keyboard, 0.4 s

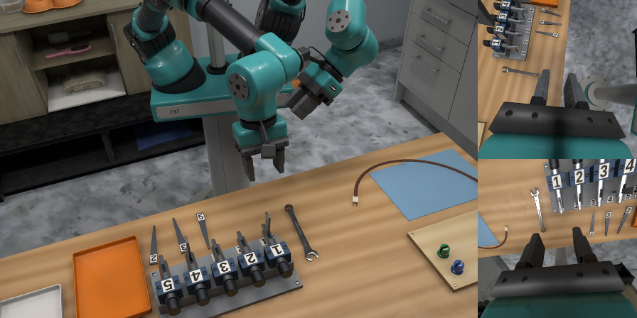R 7 604 672, 5 98 -17, -95 0 -32, 50. L 90 595 861, -71 64 -30, -31 10 95, 28. Camera 832, -5 65 76, 100 7 0

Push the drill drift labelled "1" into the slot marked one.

esc
